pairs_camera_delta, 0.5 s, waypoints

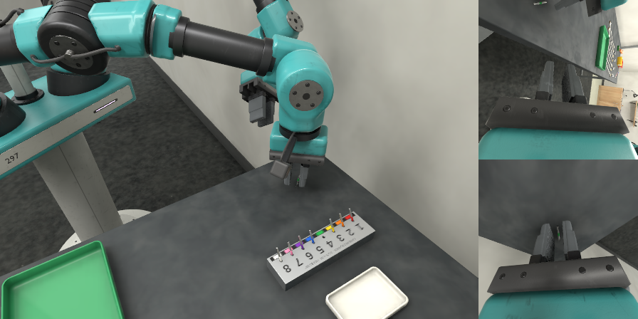R 108 30 626, 4 78 63, -97 -12 21, 17. L 49 -92 721, -3 94 -34, -67 -27 -69, 17. Camera 467, -6 -77 -64

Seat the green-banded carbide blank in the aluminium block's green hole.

R: position x=+1 y=+6 z=+4 rotation rx=+0.1 ry=+4.6 rz=+3.7 | L: position x=+0 y=+0 z=+0
